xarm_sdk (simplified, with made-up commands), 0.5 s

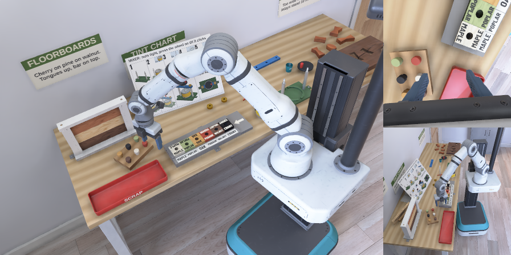R 392 -431 115, -1 1 -100, -24 97 1, 72. Base. Camera 740 399 1119, -38 -57 -73, -76 64 -10
arm.set_servo_cartesian([392.2, -431.3, 114.7, 179.6, -0.4, -166.0])
arm.set_gripper_position(558)
base.move(0.0, 0.0, 0.0)

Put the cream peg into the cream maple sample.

arm.set_servo_cartesian([442.0, -500.1, 78.4, 180.1, 0.0, -154.2])
arm.set_gripper_position(326)
base.move(-0.1, 0.0, 0.0)
